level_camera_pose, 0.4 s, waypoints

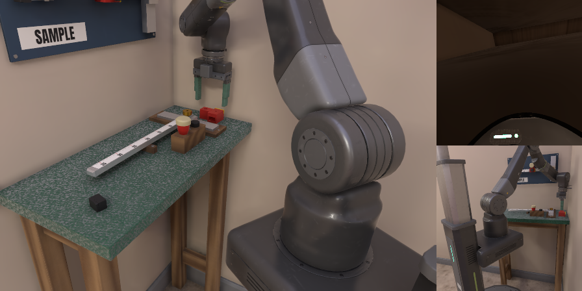R -6 322 960, 0 100 0, 86 0 -52, 88. Base. Camera 1241, 2 45 89, 100 -5 0
R499580490500600500586500448088 B500500500

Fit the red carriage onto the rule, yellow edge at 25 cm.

R499582490500600500588500453088
